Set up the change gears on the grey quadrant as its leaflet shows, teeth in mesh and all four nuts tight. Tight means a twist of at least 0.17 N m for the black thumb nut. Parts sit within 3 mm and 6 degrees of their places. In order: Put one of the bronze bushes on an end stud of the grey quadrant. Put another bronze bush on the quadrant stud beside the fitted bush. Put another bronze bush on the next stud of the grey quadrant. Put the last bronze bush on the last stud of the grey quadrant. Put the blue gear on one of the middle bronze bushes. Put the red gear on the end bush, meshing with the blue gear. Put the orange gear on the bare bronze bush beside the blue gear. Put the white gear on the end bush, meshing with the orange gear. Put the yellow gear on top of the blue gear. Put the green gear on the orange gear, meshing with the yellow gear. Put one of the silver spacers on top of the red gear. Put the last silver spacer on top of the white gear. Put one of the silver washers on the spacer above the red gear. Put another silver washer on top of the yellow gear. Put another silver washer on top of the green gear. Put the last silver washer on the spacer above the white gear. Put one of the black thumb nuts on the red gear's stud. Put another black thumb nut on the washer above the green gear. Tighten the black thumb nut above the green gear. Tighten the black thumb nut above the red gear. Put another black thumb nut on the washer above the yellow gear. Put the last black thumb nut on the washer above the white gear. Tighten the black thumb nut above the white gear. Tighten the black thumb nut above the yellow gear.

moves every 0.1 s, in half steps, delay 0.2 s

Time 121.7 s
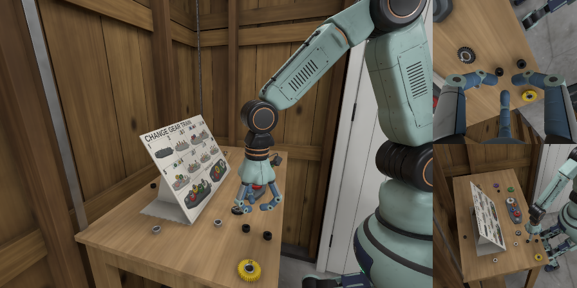C517 R522581368500600501513501401027t500478633i518510633m482511633e589463377

R477512398498504501500
R478516407
R484522434498502501500
R491526461498502501500
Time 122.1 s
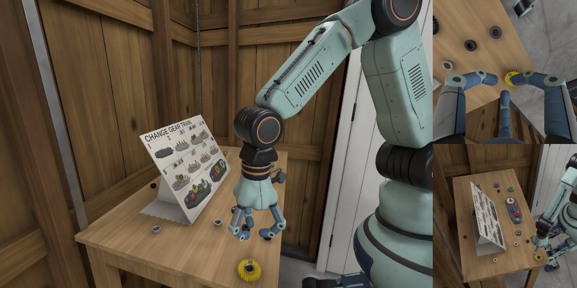C517 R517583346500600501511501401027t500478633i518510633m482511633e582466370

R495518482
hold
hold
hold
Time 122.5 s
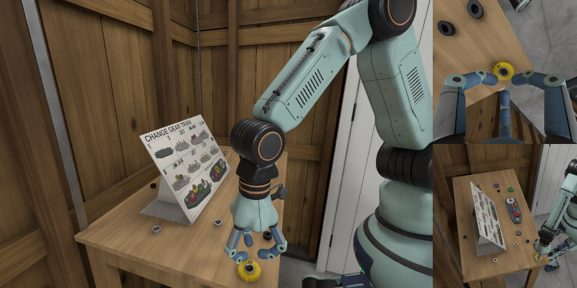C517 R515587339500600501510501400027t500478633i518510633m482511633e576469366

hold
R499518503t500489500i510506501m490506501
R499538503t500487504i512507504m488507504
R499550503m489506503
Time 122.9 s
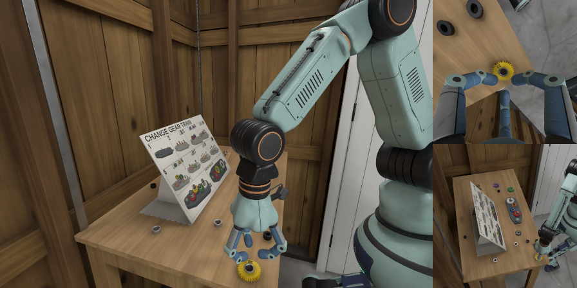C517 R515588339500600500510500400030t500477633i520511633m480512633e575469366

R498550501
R501538502
R501526502t500499500
R500512500
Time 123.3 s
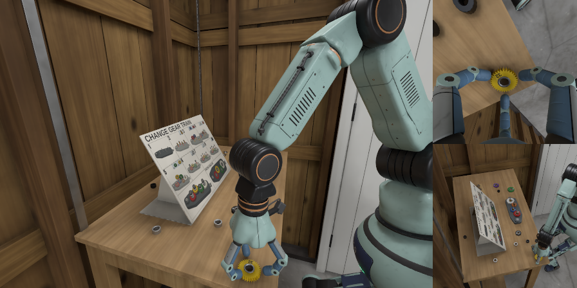C517 R515599339500600500510500400053t500465637i530517637m470517636e570473364

hold
Rt500499500
hold
R500504500t500502499i496498497m504498497
R500506500t500505497
R500506500i496498497m504498497
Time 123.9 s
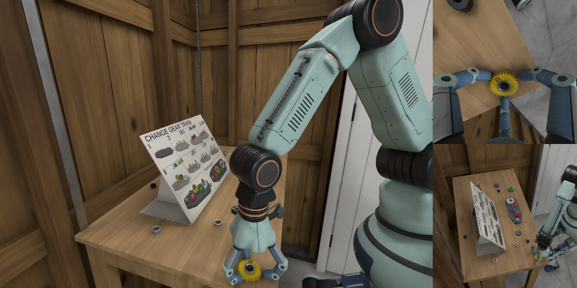C517 R515600339500600500510500400053t500466636i530517636m470517636e569474364

R500506500t500501499i497499498m499500500
Rt500501501i497498499m504497499
R500504500t500505500i492495497m509494497
Rt500509498i488493495m514492494
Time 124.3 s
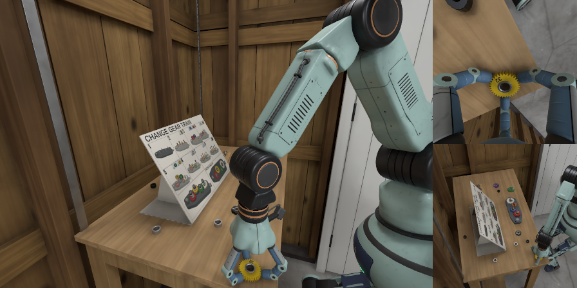C517 R515600339500600500510500400048t500468634i527516633m472516633e569474364

hold
Rm512493494
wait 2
R501496497
R501486497
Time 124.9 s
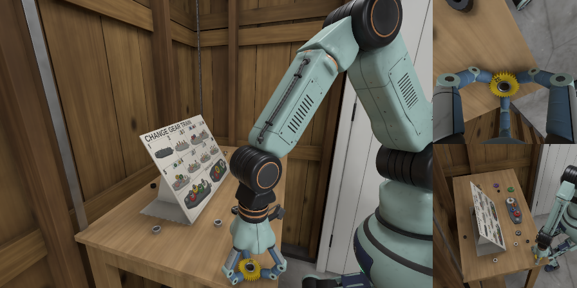C517 R514600340500600501510501400045t500468634i526514633m474515633e569474364

R501470504
R501458516
R506456539
R510460563
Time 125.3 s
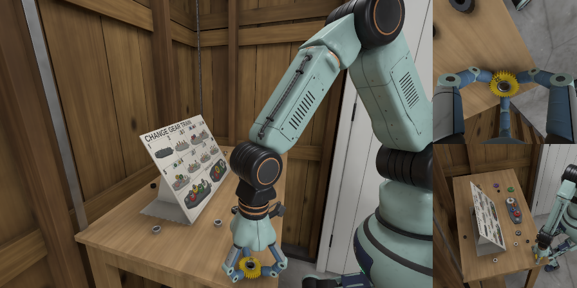C517 R515597340500600500510500400045t500468635i526514633m474515633e571472365

R511468579
R514478584
R512484585
R513486587t500510496
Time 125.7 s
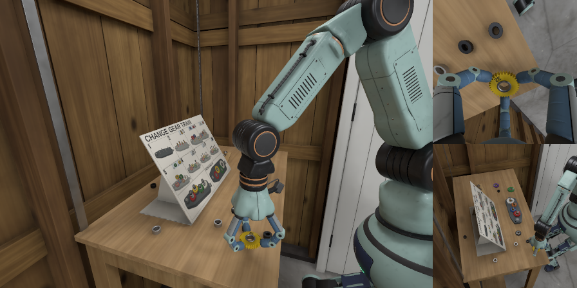C517 R517588354500600500510500400045t500468635i526514633m474515633e580466372

R513486587
R513488587
R512490588
R512490588
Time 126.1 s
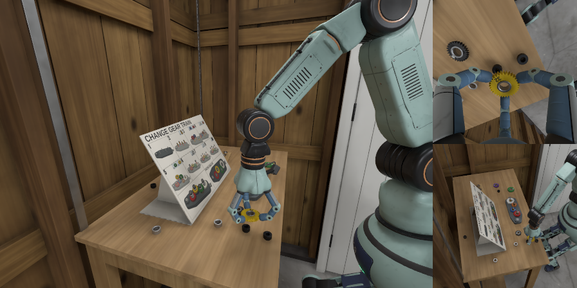C517 R520585373500600500510500400045t500469635i526514633m474515633e585464378

R512488585
R512488585
R513488587
R513488587
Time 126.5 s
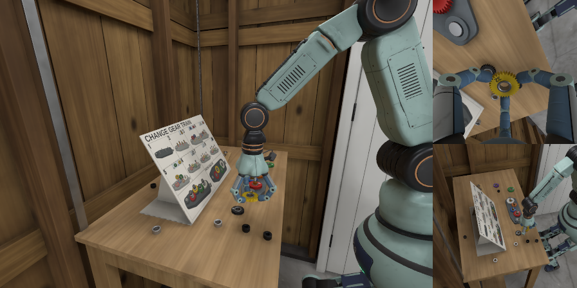C517 R523583391500600499510499400045t500469635i526514633m474515633e588463381

R512488588m511492495
R511490586
R512490585
R513490587
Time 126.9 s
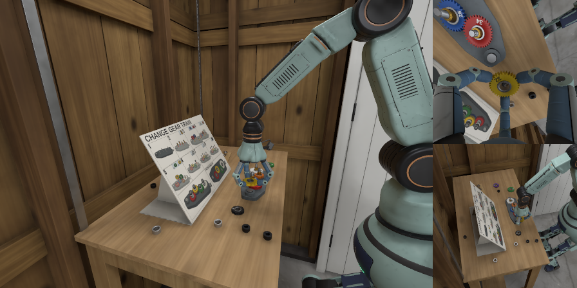C517 R526580410500600499510499400045t500469635i526514633m474515633e589463385

R513488582
R510490574
R508492557
R506496539
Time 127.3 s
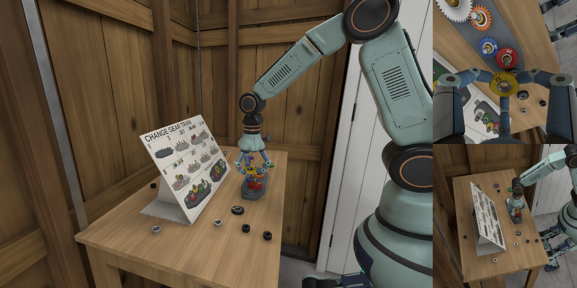C517 R528578427500600499510499400045t500469635i525515633m473515633e588464389

R501498521i490493496
R500498507
hold
hold
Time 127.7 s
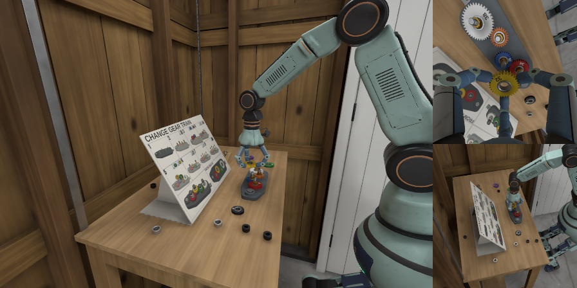C517 R530577436500600500510500400045t500469635i525515633m473514633e587466392

hold
hold
R510510508
R519522514503498501500
R515538512
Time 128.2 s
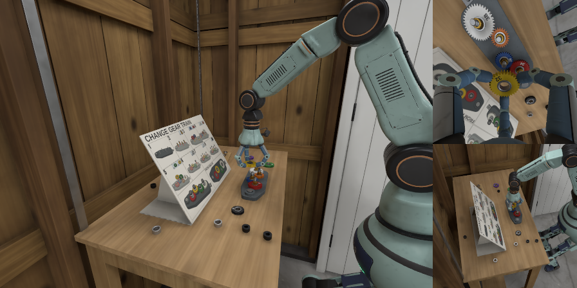C517 R530577436500600500510500400045t500469635i526515634m473514633e587466392

R509548506503498501500t500510495i490492495m511494495
R504544502503500501500
R501530502
R502520499
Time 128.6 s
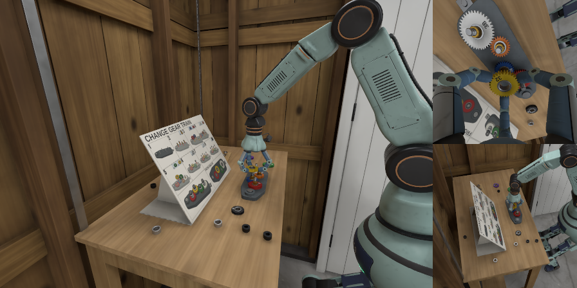C517 R533586438500600502511502401045t500469634i526515634m474515633e584467394

R500514500
R500510500
R500510500
R500512500
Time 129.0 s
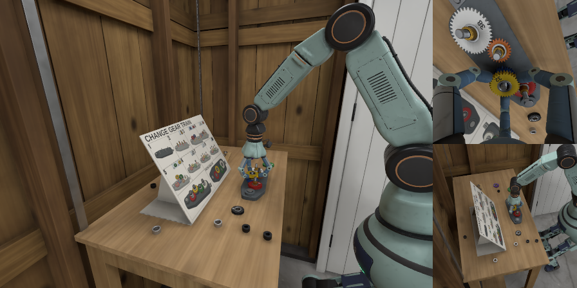C517 R533590438499600502511502401045t500469634i526514633m474515633e583469396

R500512500
R500508500
R500506500
hold
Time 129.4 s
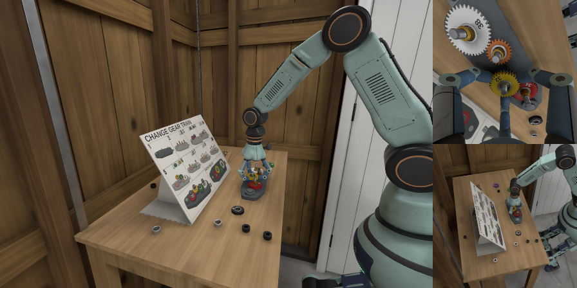C517 R533592438499600502511502401045t500469634i526514634m474515633e582469396

hold
Rt500507497i492495497m508495497
Rt500502499i497498499m503498499
Rt500499501i501500500m499500500
Rt500497504i503502500m497501500
hold
Rt500498503
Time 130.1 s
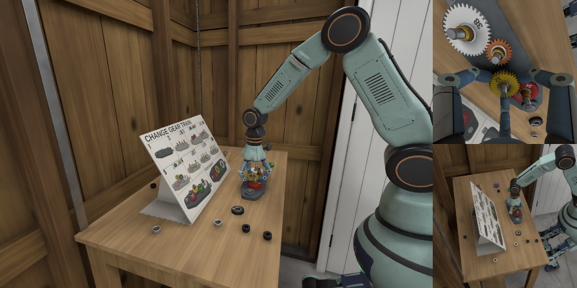C517 R533593438499600502511502401048t500467635i527515633m473516634e581469396

Rt500501500
R500498500t500501498i501501502m499501502
R500492500
R500476500t500500498
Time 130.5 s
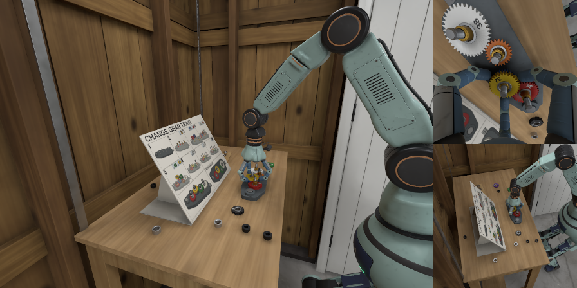C517 R533593438499600502511502401052t500466638i529516633m471517634e581470397

R502460503500502500500
R514448525497514499500
R528444551497530499500
R542464573500536500500
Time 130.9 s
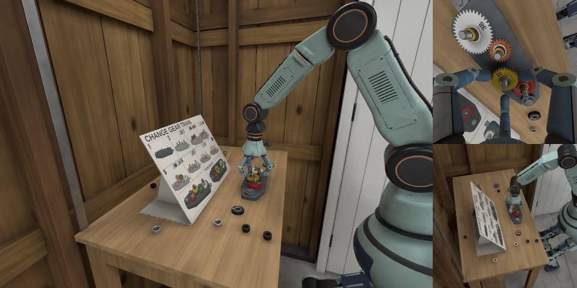C517 R534585440499600502506502400053t500466635i530517635m470517635e585467395

R551484589500538500500
R554498594499536498500
R556504597499536498500i499500500
R557508594500538500500
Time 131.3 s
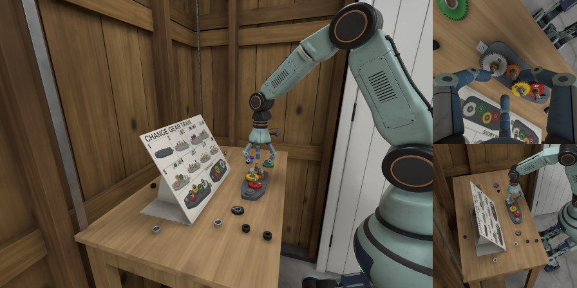C517 R544580458500600501479501402053t500466635i530517635m470517635e588468400

R557510594500538500500
R553514592500536500500
R548520585501536497500
R535526561501536497500
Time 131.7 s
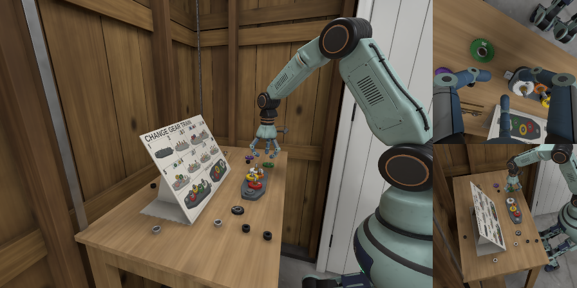C517 R557582478499600500453499412053t500466635i530517635m470517635e588472412

R521528536502534499500
R510518515502522499500
hold
hold
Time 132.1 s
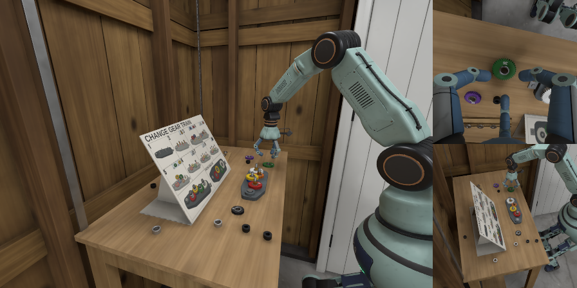C517 R562587488500600500434500425053t500466635i530517635m470517635e588477419

hold
hold
Rt500505497i495497497m505497497
Rt500512497i490494497m511494497
hold
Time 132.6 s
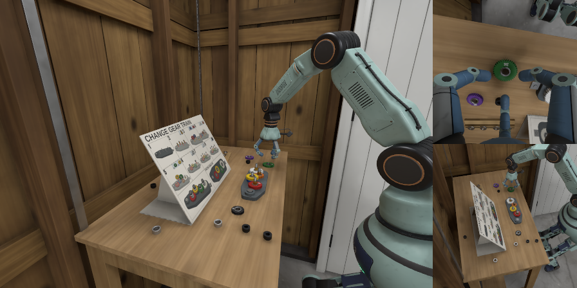C517 R562587488501600500433500425052t500466635i529517635m470517635e588477419

Ri495497499m505497499
Ri496498500m504498500
Rt500501500
hold
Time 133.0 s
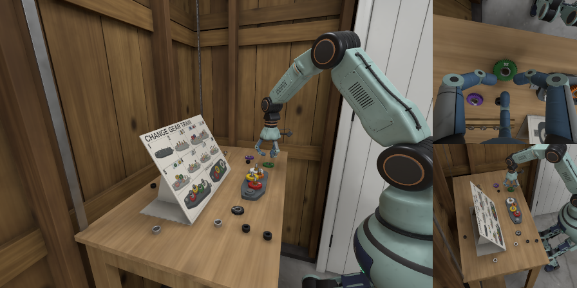C517 R562587488501600500433500425031t500478632i521512633m479512633e588477419

hold
hold
R500518500
R500536500499500503500
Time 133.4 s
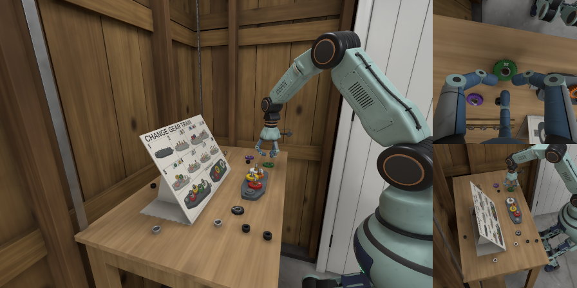C517 R562587488501600500433500425027t500478633i518511633m482511633e588477419

R502546499
R502546499
R500536500
R500524500
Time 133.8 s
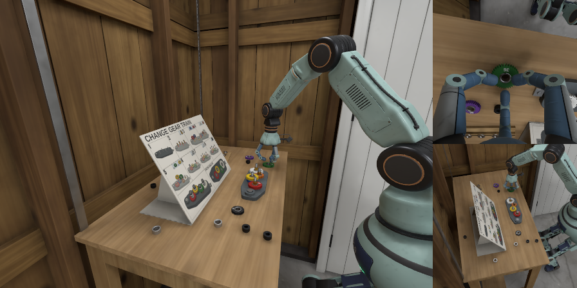C517 R562596487499600500433499425027t500478633i518511633m482511633e587480423

R500512500
hold
Rt500500501
Rm499500501
Rt500503501i497498501m503497501
Rt500504501
Ri496498501m504498501
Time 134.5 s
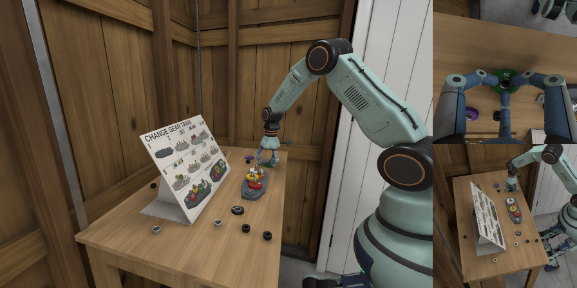C517 R562598488499600500433500425025t500479632i517510632m483511632e586481424

Rt500503501i497498501m503498501
Rt500501499i497499498m503498498
R502510499t500505496i490495493m510494493
Rt500510493i484491488m516491488
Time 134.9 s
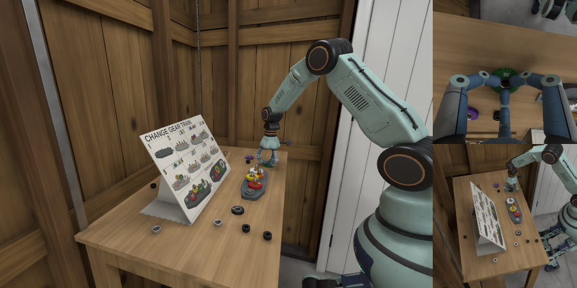C517 R562598487499600500433500425018t500484632i515508632m485508633e586481424

Rt500509494i485492490m515492489
Rm515492490
Ri486492490
Rt500508495i486492491
R502506499i486493491
R502500499m514493491
R502490499
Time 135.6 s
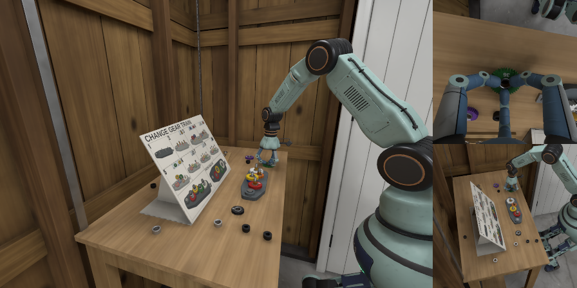C517 R562598487499600500434499425018t500483631i515508631m484508632e586481424

R498472497
R493458490i488493491
R481452472t500507495i489493492m514494491
R469452453m514495491
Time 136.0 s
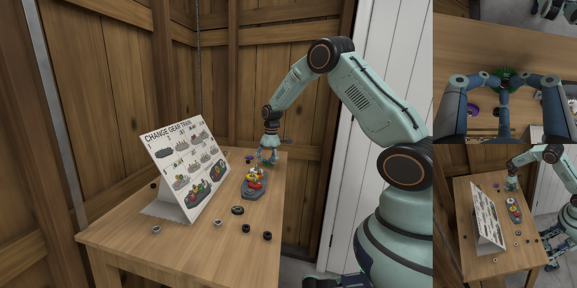C517 R562593486499600500433499425018t500483632i514508632m484508632e587479421

R462458441i490493492
R459464436t500507496m513495492
R456468433
R455472431t500506496
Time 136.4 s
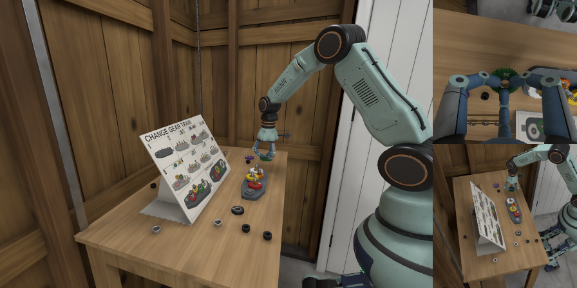C517 R554584475499600500433500425018t500483632i514508632m484508632e587472410

R454474432i490494493
R455476431m513496492
R459478436
R462480441
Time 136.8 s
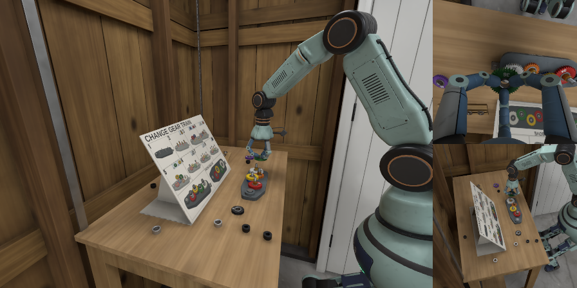C517 R544578460500600500433500425018t500483632i515508632m484508632e588468401

R469484456
R479490468500498500500
R489494483
hold
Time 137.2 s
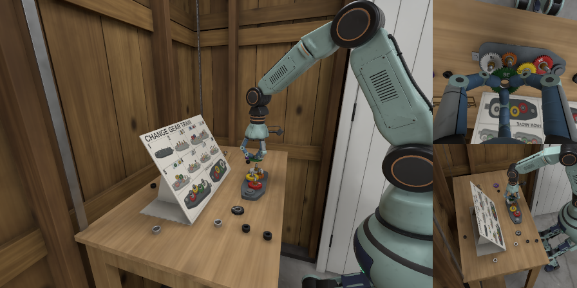C517 R537575450500600501434500425018t500483632i515508632m484508632e588466395

hold
R500500500
hold
hold
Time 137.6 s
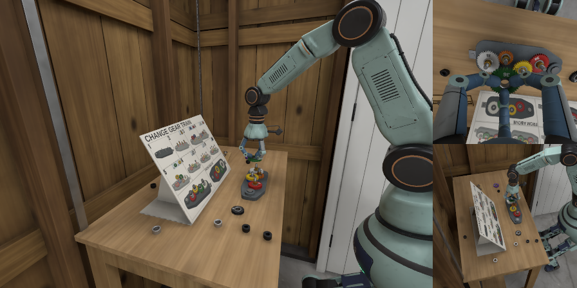C517 R537575449500600500434500425018t500483632i515508632m484508632e588466395

R514508496498502501500
R526520493499506503500
R526538495501506504500
R517552496502506503500
R508546497
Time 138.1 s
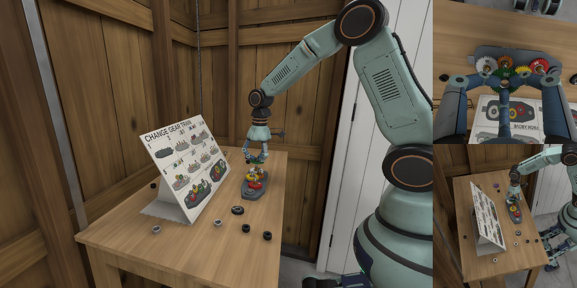C517 R541579448498600500432499427018t500483632i515508632m484508632e589465395

R503532498
R500520500
R500514500
R500512500
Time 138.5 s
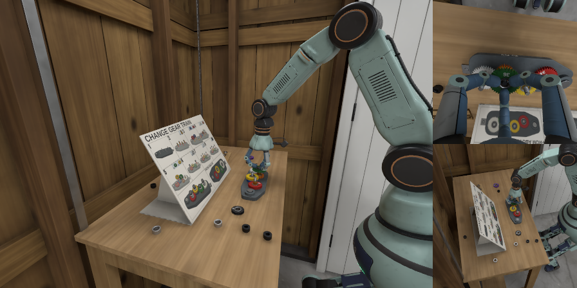C517 R542587448497600501431499428018t500483632i515508632m484508632e587467397

R500510500
R500510500
R500510500
R500510500
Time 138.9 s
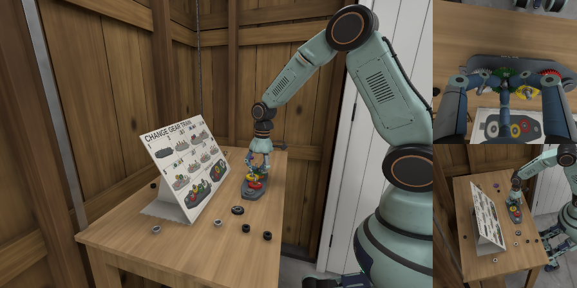C517 R542589448497600501431499428018t500483632i515508632m485508632e586468398

R500508500
hold
hold
Ri490493493
Rm512495492
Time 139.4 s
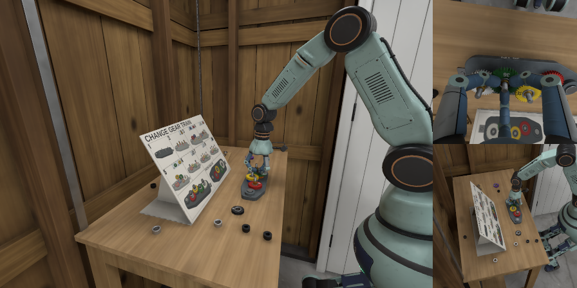C517 R542590448497600501431499428018t500483632i514508632m485508632e585468399

Rt500503498i495497497m506497497
Rt500499500i500501500m500501500
Rt500498500i502501500m498501500
Rt500495500i504502500m496503500
Rt500493501i506504501m494504500
Rt500493502i507505502m494504501
Rt500494502i507505502m495503501
Rt500495502i506504502m496502501
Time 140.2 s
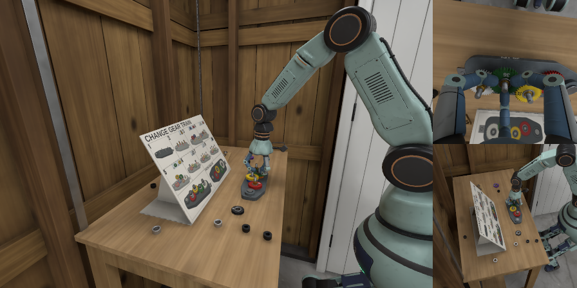C517 R542591448497600501431499428028t500478631i518510631m480511632e585468399

R502502499i505503502
R502500499
R500488500m500501501
R500470500t500503500i499499500m502499499
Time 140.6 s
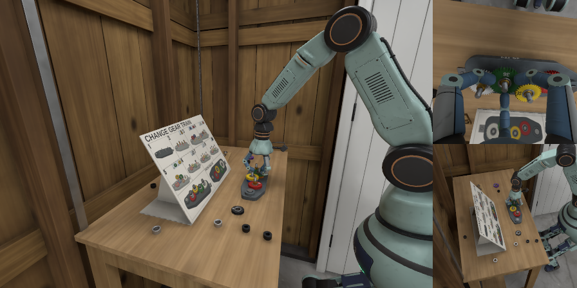C517 R542590448497600501431499428037t500474632i523513632m477513632e586468399

R488456482500506500500t500506498i494496497m506497497
R471452452497518499500t500509496i490494495m509495495
R456462429497524499500t500500499i499499500m501499500
R447480415499526498500t500497501m498501502
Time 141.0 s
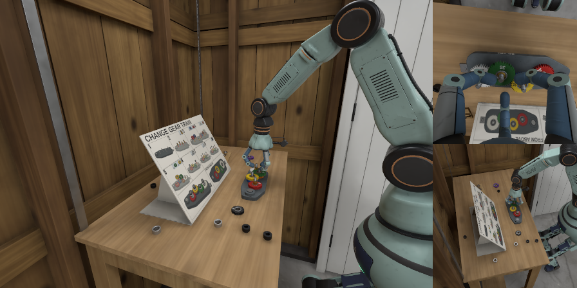C517 R540583445497600501428499431031t500477632i521512632m480512631e588466396

R443494408499526498500
R440500408498526501500
R440504408498526501500
R442504407497526499500
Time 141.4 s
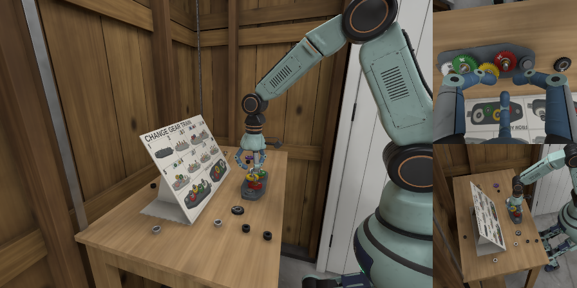C517 R527579424498600501415499448032t500476632i521512632m480512632e588464388

R442504407497526499500
R443506408497526499500
R443506408498526501500
R443506408498526501500
